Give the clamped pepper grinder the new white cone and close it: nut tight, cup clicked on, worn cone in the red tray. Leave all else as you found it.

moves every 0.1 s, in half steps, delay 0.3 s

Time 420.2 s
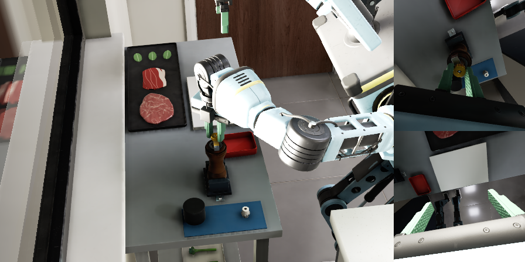C541 R501734648500600500490500600110e544704706 L492768552500600500589500455024e540722494

L500500500500396498500e503486503
L500500500500396498500
L500500500498396498500
L500500500500396498500e503484505
L500500500500396498500
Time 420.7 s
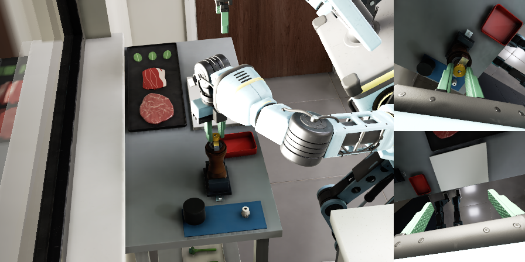C541 R500734648500600500490500600110e544704706 L492768552499600500587501549024e541719494

L500500500500396498500e505484503
L500500500500396500500
L500500500500396500500e505484503
L500500500500394500500
L500498500500390500500e507478506
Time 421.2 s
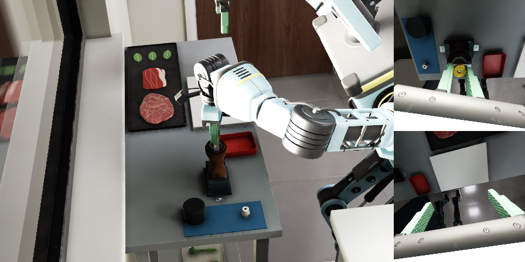C541 R500734648500600500490500600110e544704706 L492767552500600499508501600024e542715495

L500498500500388500500
L500498500500388500500e508476508
L500498500500390500500
L500496500500390500500
L500496500500388500500e508476510
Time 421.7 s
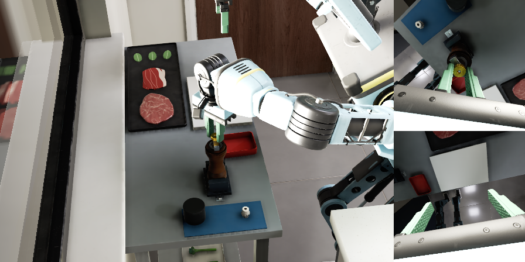C541 R500734648500600500490500600110e544704706 L492767552500600500413500550024e544709497

L500498500500396500500
L500498500500436500500
L500500500500478500500
L500500500
hold
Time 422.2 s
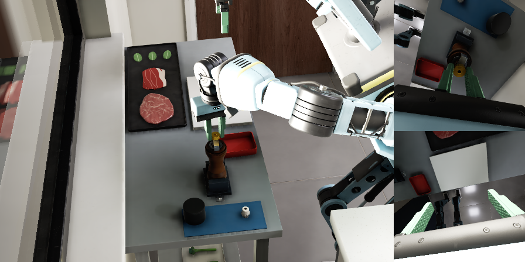C541 R501734648500600500490500600110e544704706 L492767552500600499407500463024e546704499

L500496500
L500484500
L500472500500506500500e507486504
L500478500500536500500e504494501
L500492500500570500500e497510495
L500500500500586500500e494518490
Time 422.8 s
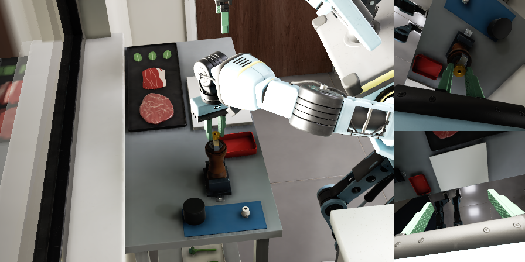C541 R500734648500600500490500600110e544704706 L492764552500600500407500462024e547702499

L500500500500588500500
L500500500500588500500
L502502492500584500500e496516489
L507502457500566500500e514512464
L515506419500546500500e532516435
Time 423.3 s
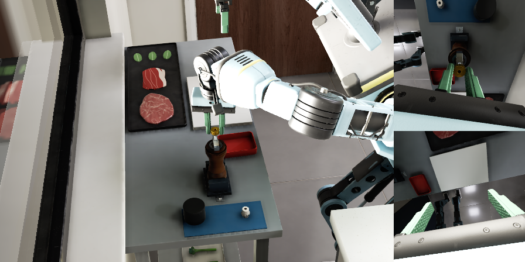C541 R500734648500600500490500600110e544704706 L492763552500600500404500529024e545707497

L519522402500538500500e539526425
L520540406500538500500e538534428
L517560422500536498500e531538441
L513578439500536500500e522542454
L508590455500536500500e514546464
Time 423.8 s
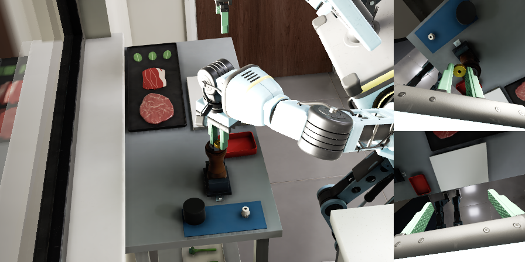C541 R501734648500600500490500600110e544704706 L494765538499600500430500571024e551710486

L505596468500536500500e505544477
L504600480500536500500
L504596491500534500500
L501560496500522502500
hold
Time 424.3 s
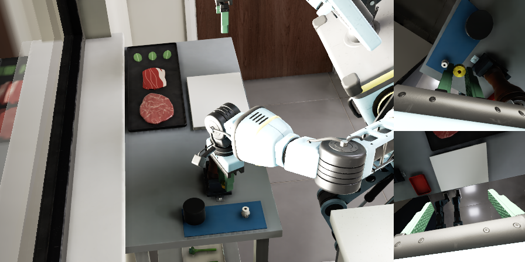C541 R500734648500600500490500600110e544704706 L498789522500600500461500592024e556725473

hold
hold
L500528500
L500552500
L500548500
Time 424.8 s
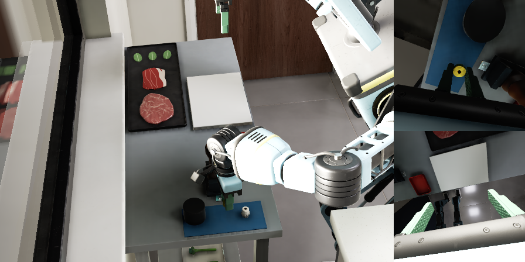C541 R501734648500600500490500600110e544704706 L498800521500600500474500597024e555729472

L500526500500500500516
L500512500
hold
hold
hold
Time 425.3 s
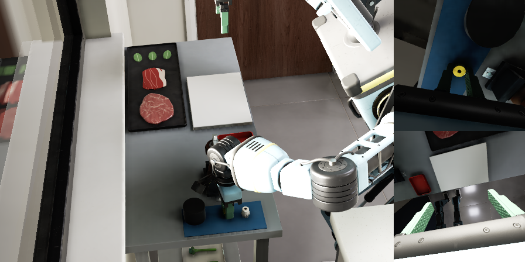C541 R500734648500600500490500600110e544704706 L498809521500600500474500597039e554733473

hold
L500484500e502486502
L500464502500500500523
L499434504500504500500
L499412504500506500500
L498400508500506500500e507458506
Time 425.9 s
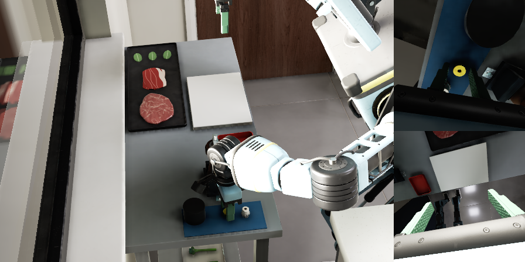C541 R500734648500600500490500600110e544704706 L498807521500600500474500596040e554732473

L497400514500508500500e503452513
L495402523500508500500
L495404532498508498500
L492410545498506498500
L488422557500506500500
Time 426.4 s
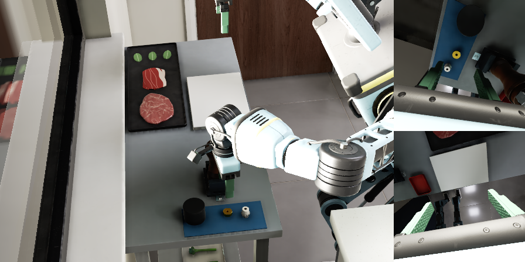C541 R501734648500600500490500600110e544704706 L497782523499600500480500598063e556722474

L484438572500508500500e471460557
L484456584500508500500
L483484588500508500500
L485512581500506500500
L490514547
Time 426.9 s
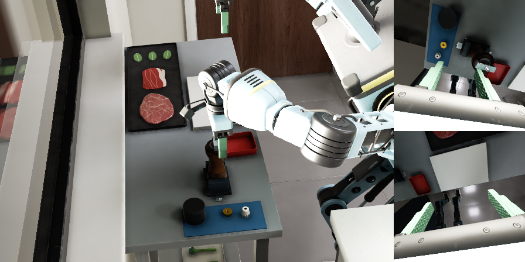C541 R501734648500600500490500600110e544704706 L494760541500600500487500599063e549710488

L497504516
hold
hold
L500524500
L500546500500502500500e495516495
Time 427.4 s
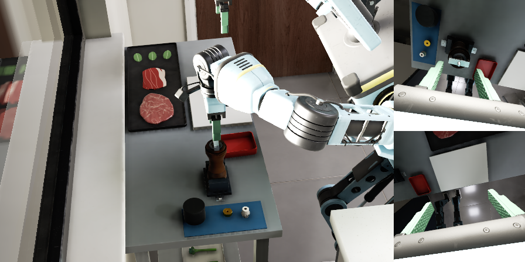C541 R501734648500600500490500600110e544704706 L492761552500600500489500599063e544710496

L500556498e495518493
L498548498e495520493
L500532498e497514495
hold
hold
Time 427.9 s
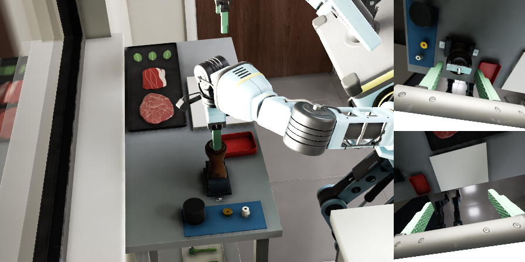C541 R500734648500600500490500600110e544704706 L492772552500600499490501600063e543714495

L500498500500500500460
L500500500500500500460
L500500500500500500460
L500500500500500500490
L500500500500500500490
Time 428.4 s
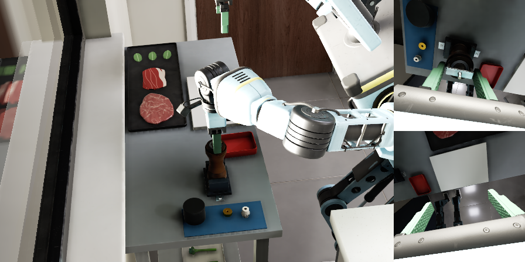C541 R500734648500600500490500600110e544704706 L492773552500600500490500600048e542715495

L500500500500500500490
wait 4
L500480500
L500460500
L500450500
L499454494
L495472456500502500500e520490476
L492490414500504500500e529502451
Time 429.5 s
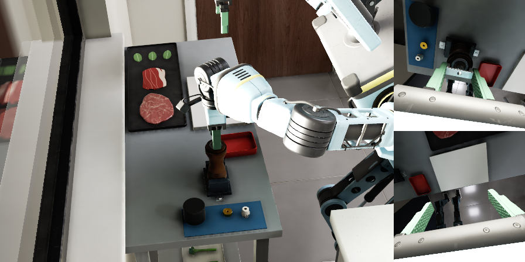C541 R500734648500600500490500600110e544704706 L492768552500600500490500600048e543712495

L492500396502504498500e533512442
L490504394500504500500e532516446
L491510400e531520450
L493524410498504500500e525522458
L496558444e513532470
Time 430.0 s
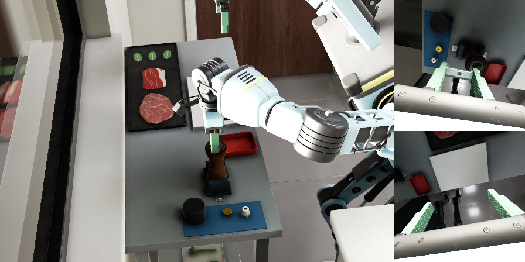C541 R500734647500600500490500600110e544704706 L490763534500600501493499600048e550713484

L496590479500504500500e500538482
L498604498e494540489
L500604500500504500500e492544492
L502606500e491546494
L500596500502502500500e490540498
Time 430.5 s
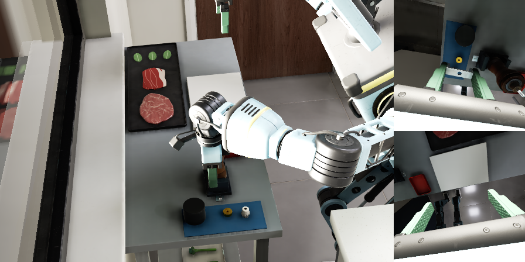C541 R501734648500600500490500600110e544704706 L489775518500600500496500600048e553720477

L500560502500502502500
L500520502500502502500
hold
hold
L500528500
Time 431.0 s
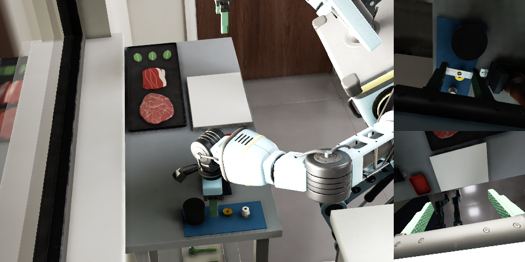C541 R500734648500600500490500600110e544704706 L489800518500600500499500600048e551730476

L500552500
L500548500
L500526500500500500515
L502510500
L502504500
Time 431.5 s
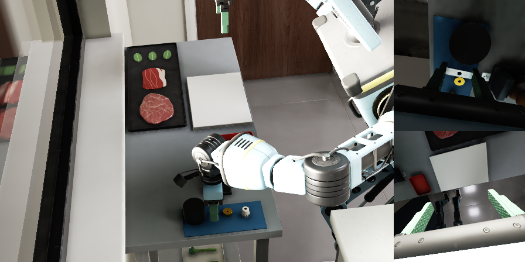C541 R500734648500600500490500600110e544704706 L489807518500600500499500600048e550734476

hold
hold
hold
L500478500
L500452500500500500471e505476497
L500426502e508462500
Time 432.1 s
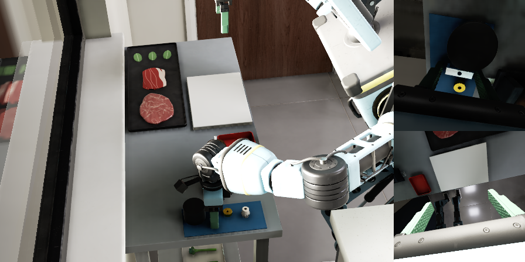C541 R500734648500600500490500600110e544704706 L489809519500600500499500600063e550735476

L499408504e507454504
L500400510
L501398516
L502400527
L505406536e494454525
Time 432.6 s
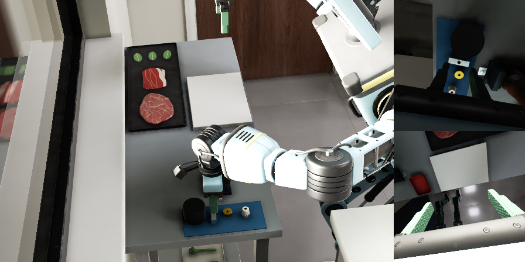C541 R500734648500600500490500600110e544704706 L489792519500600500499500600034e552725476

L503416550
L504426564
L507442579
L508460588e476470554
L507488592e474480554
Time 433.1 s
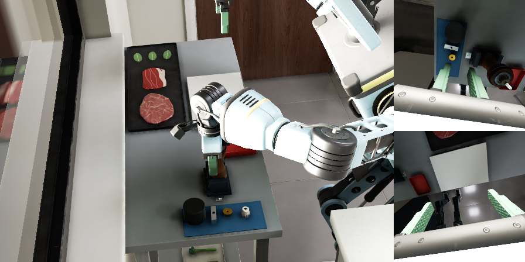C541 R501734648500600500490500600110e544704706 L490766529500600500499500600034e550714484

L506510583e473494547
L505514550e484500527
L503508515
hold
hold
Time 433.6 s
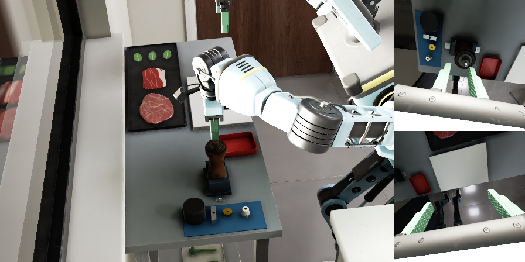C541 R500734648500600500490500600110e544704706 L492761552500600500499500600034e544710496

L500522500
L500544500
L498554500
L498548500
L500530500
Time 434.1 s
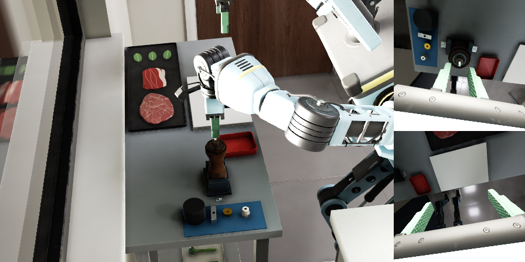C541 R501734648500600500490500600110e544704706 L492764552500600500499500600034e543712495

hold
hold
L500500500500500500466
hold
hold
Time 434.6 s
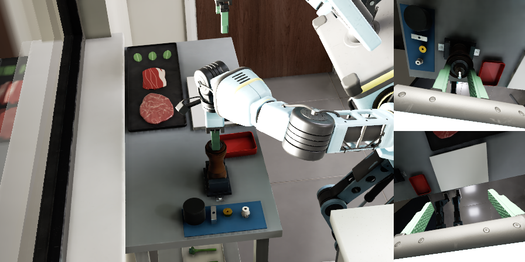C541 R500734648500600500490500600110e544704706 L492773552500600500499500600034e542716495

hold
hold
hold
L500482500
L500462500e507478506
L500454500
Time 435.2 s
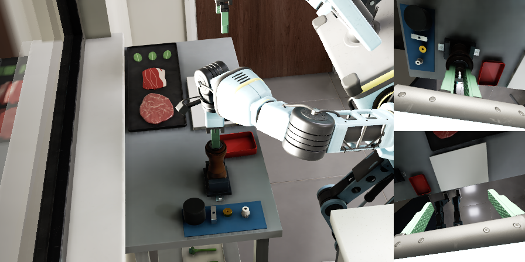C541 R500734648500600500490500600110e544704706 L492773552500600500499500600017e542716495

L500454500
L500456500
L503458505
L516476538
L531492574e490482539
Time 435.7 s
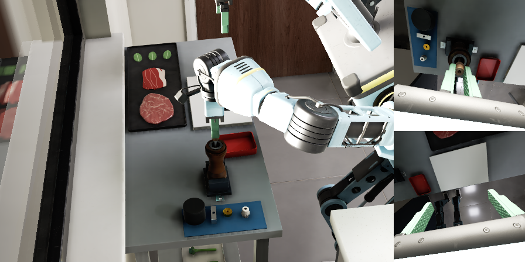C541 R501734648500600500490500600110e544704706 L492762552500600500499500600017e544712496

L539500592e487480548
L540502590e487484550
L538512588e485492552
L537524584e485498552
L531546574e482510547
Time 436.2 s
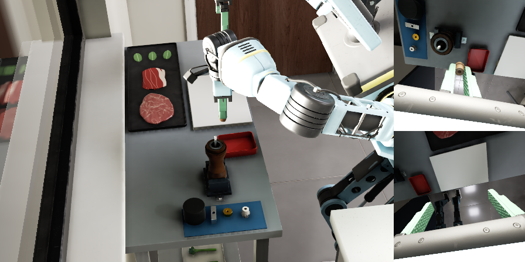C541 R500734648500600500490500600110e544704706 L498758568500600500499500600017e542707503

L526568559e480522537
L517586536e479532522
L509594516e479540510
L503596505e481544504
L502590502e483544502
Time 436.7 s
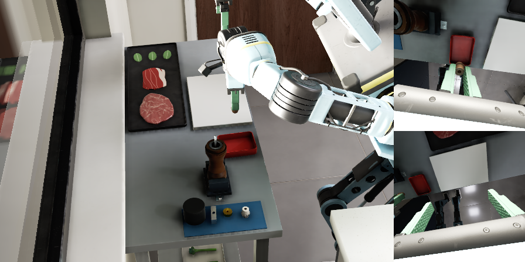C541 R501734648500600500490500600110e544704706 L507770587500600500499500600017e538708517

L500556500e491524502
hold
L500500500500500500500
hold
L500504500
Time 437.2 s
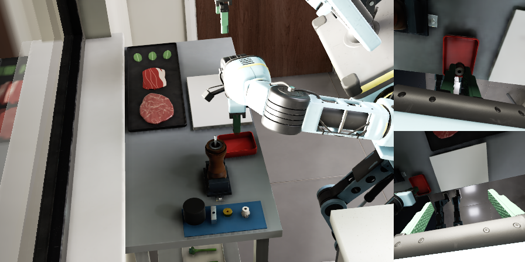C541 R500734648500600500490500600110e544704706 L507791589500600500499500600017e533718518

L500522500
L500542500
L500554500
L500552500
L500540500
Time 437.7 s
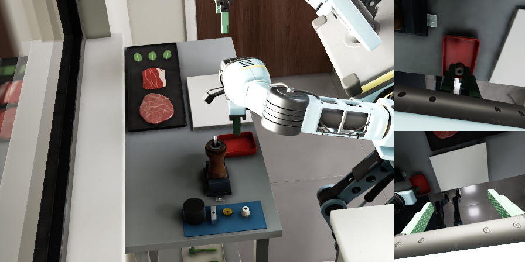C541 R501734648500600500490500600110e544704706 L507796589500600500499500600017e532721519

L500526500500500500514
L500512500
hold
hold
hold
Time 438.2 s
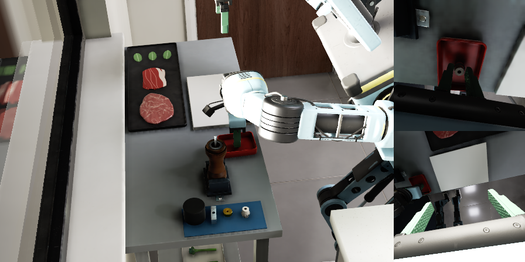C541 R500734648500600500490500600110e544704706 L507805589500600500499500600031e531726520

hold
L500482500e504482499
L500458500500500500503
L498430498
L501416488
L501426457e524458456
L502454423
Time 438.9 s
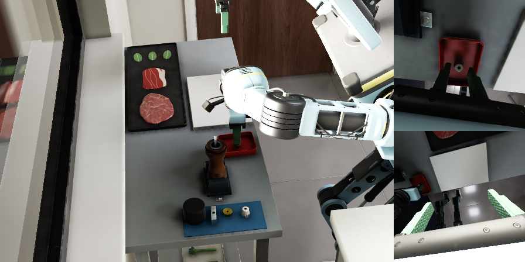C541 R500734648500600500490500600110e544704706 L507799589500600500499500600034e531723519

L503480402
L502492398
L502500396e539502414
L502500398e544500420
L502500398e548506420
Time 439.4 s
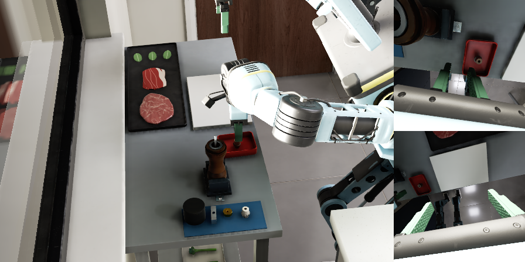C541 R501734648500600500490500600110e544704706 L508785571500600500499500600034e538715505

L502500398e549514425
L502500396e555512428
L502502396e555514434
L502506398e556514441
L502516404
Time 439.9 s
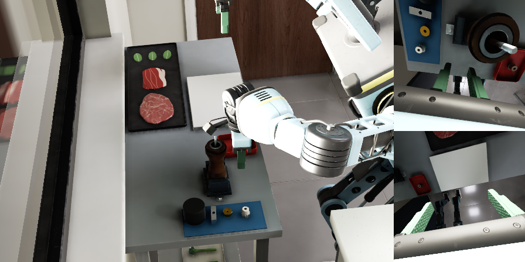C541 R500734648500600500490500600110e544704706 L508785543500600500499500600034e550717483

L501544431
L500570461
L501552486
L501518496
hold
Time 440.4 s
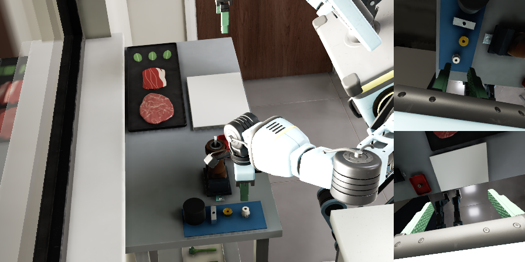C541 R501734648500600500490500600110e544704706 L509794519501600500499500600034e563725467

hold
L504512501
L506526501
L504538501
L502540500e493510503
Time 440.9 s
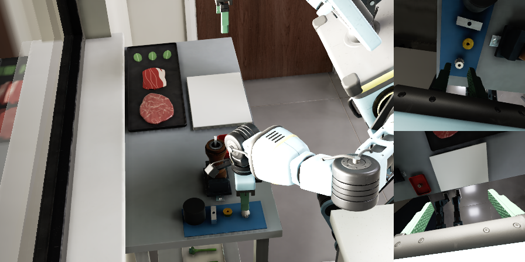C541 R501734648500600500490500600110e544704706 L509797519501600500499500600034e563726466

L500528500
hold
L500500502502500502500
L500500500502500502466
L500500500500500500500
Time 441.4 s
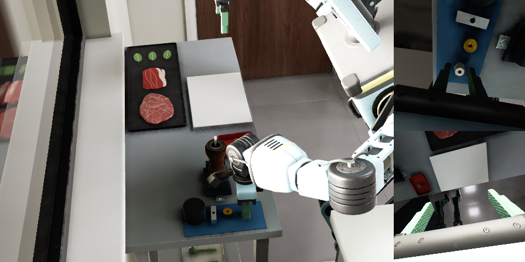C541 R500734648500600500490500600110e544704706 L510805519501600500499500600034e562729467

hold
hold
hold
hold
L500484500
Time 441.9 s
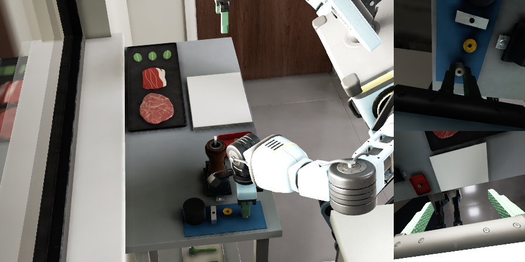C541 R500734648500600500490500600110e544704706 L510805519500600500499500600017e562729466

L500466500
L500436502
L499410504
L494398511e506454510
L490400518e498450518
L484402527
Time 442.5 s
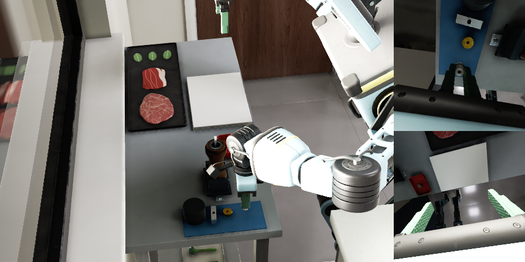C541 R500734648500600500490500600110e544704706 L510795519500600500499500600017e563727466

L480408537
L473418549
L466428562
L459446575e454462570
L453462584e450468579
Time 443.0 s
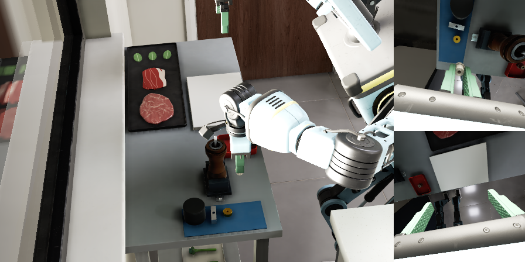C541 R500734648500600500490500600110e544704706 L506768526500600500499500600017e562715472

L452478588e447482583
L455492584e452492578
L472506551
L490512518
L498510500
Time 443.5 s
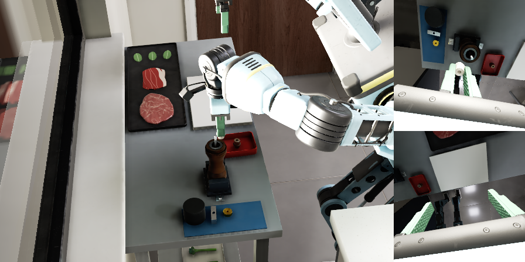C541 R500734648500600500490500600110e544704706 L493757550501600500499500600017e547706495

hold
hold
hold
L502508500
L502516498500498500500
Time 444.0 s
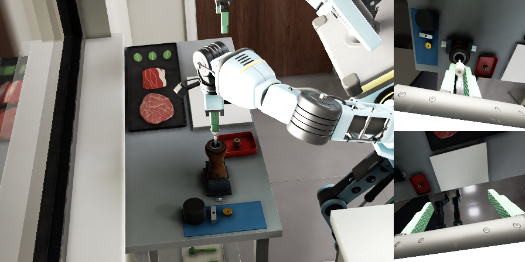C541 R500734648500600500490500600110e544704706 L492758552500600500499500600017e545707497

L500516498500484500500
L500512500500470500500
L500510500498464500500
L500508500500466500500
L500506500500480500500
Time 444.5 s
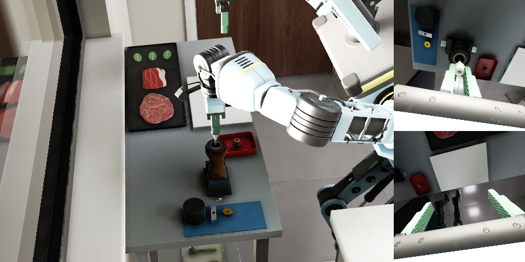C541 R500734648500600500490500600110e544704706 L492761552500600500487500599017e545708497

hold
hold
hold
L500514500500488500500e500498502
L500530500500476500500e500502498
L500536500500474500500e498506498
